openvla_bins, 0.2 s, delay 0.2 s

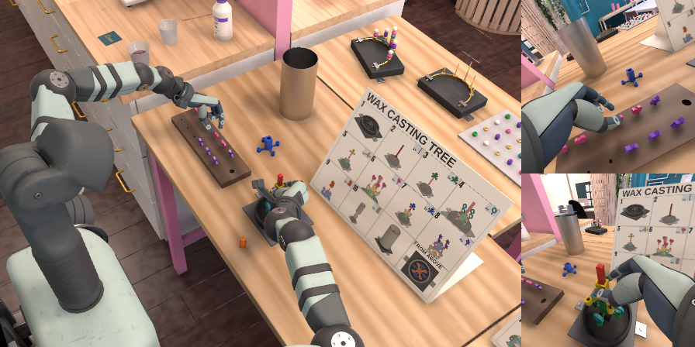R 45 33 1255, -42 -11 90, 85 -40 35, 5, tips 13 27 104, 13 52 105, 6 38 52, -9 36 47. L -123 -127 1459, 26 85 46, -81 45 -38, 6, tips 12 -26 104, 13 -53 105, 5 -37 62, -8 -33 55. Base. Camera 1093, 1 -65 -76

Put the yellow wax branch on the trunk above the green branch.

128 128 129 128 128 128 15 127 121 130 127 135 130 128 128 128 128 128 128 128 128 128 128 128 128 20 128 128 128 128 128 128 128 128 128 128 128 128 128 128 128
